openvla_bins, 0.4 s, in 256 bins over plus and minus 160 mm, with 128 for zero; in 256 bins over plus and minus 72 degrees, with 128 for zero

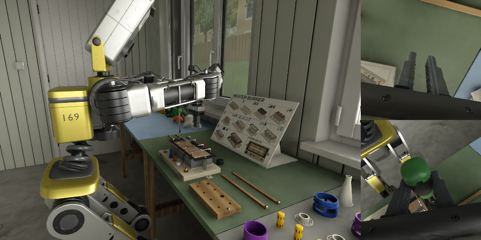R -4 -93 970, -79 60 12, -3 -23 97, 33. L 94 31 1221, 1 97 23, -42 -20 88, 17. Base. Camera 398, -1 -97 -23

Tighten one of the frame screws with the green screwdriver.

126 139 132 127 129 129 1 128 128 128 128 128 128 39 128 128 128
